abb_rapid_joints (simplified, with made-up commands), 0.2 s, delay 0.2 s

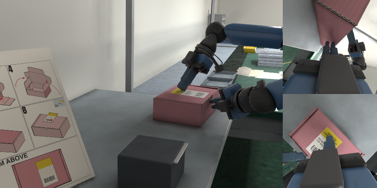R joints -15 3 90 25 -65 -46, 520 -6 93, 35 50 -80, 83 -56 1, 0. L joints -15 -23 87 102 -26 -6, 394 29 58, 70 -64 -31, 41 0 91, 7. Torso joints 806. Base. Camera 157 1086 358, 41 -87 -25, -90 -43 2
T_ROB_R: MoveAbsJ [-15.3,3.1,90.3,25.2,-65.3,-45.8], v10, fine, tool0;
T_ROB_R: g_MoveTo 0.0;
T_ROB_L: MoveAbsJ [-15.4,-22.7,86.8,101.7,-26.3,-5.9], v10, fine, tool0;
T_ROB_L: g_MoveTo 7.3;
Set_torso [805.6];
Set_base [0.0,0.0,0.0];

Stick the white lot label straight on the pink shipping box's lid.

T_ROB_R: MoveAbsJ [-16.8,-2.8,96.3,24.5,-65.4,-44.0], v150, fine, tool0;
T_ROB_R: g_MoveTo 1.6;
T_ROB_L: MoveAbsJ [-15.4,-22.5,86.6,101.7,-26.3,-6.0], v10, fine, tool0;
T_ROB_L: g_MoveTo 8.6;
Set_base [-0.1,0.0,0.0];
